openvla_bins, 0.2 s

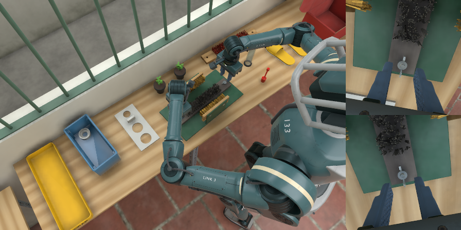R 241 -178 1274, 3 43 90, -65 -68 35, 32. L 27 -7 1208, 4 43 90, 63 69 -36, 32. Base. Camera 1166, -4 -43 -90

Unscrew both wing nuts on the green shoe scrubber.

128 132 135 128 128 128 75 126 132 134 128 127 126 73 128 128 128
